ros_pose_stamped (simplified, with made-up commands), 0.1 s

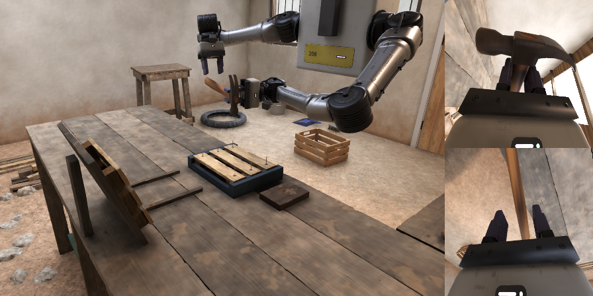R 411 -279 276, 11 32 -94, 94 -34 0, 48. L 476 -109 222, 94 -35 -1, 1 -1 100, 24. Base. Camera 1175 713 493, -58 -71 -40, -77 63 -1
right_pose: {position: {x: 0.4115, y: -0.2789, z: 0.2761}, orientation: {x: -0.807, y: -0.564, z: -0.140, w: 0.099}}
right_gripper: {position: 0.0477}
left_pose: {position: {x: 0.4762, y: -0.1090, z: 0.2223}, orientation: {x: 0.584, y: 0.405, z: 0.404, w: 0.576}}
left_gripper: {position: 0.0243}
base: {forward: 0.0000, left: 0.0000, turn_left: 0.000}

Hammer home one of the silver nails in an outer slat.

right_pose: {position: {x: 0.4119, y: -0.2788, z: 0.2763}, orientation: {x: -0.807, y: -0.564, z: -0.141, w: 0.099}}
left_pose: {position: {x: 0.4770, y: -0.1089, z: 0.2244}, orientation: {x: 0.583, y: 0.404, z: 0.405, w: 0.577}}
left_gripper: {position: 0.0004}
